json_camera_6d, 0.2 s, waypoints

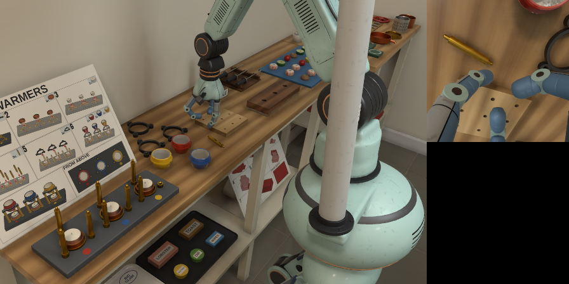R -21 -69 1319, -6 83 55, -68 -44 58, 26, tips 0 -15 152, 21 12 123, -21 12 123. Base. Camera 737, 6 -83 -55
{"arm": {"position": [-0.021, -0.069, 1.319], "rotation": [-0.727, 0.344, -0.594, -0.684, -0.439, 0.583], "gripper": 0.026, "thumb": [0.000, -0.015, 0.152], "index": [0.021, 0.012, 0.123], "middle": [-0.021, 0.012, 0.123]}, "base": [0.000, 0.000, 0.000]}

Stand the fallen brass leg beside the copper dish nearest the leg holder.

{"arm": {"position": [-0.020, -0.068, 1.319], "rotation": [-0.727, 0.343, -0.594, -0.684, -0.431, 0.588], "gripper": 0.142, "thumb": [0.000, -0.082, 0.147], "index": [0.071, 0.041, 0.147], "middle": [-0.071, 0.041, 0.147]}, "base": [0.000, 0.000, 0.000]}
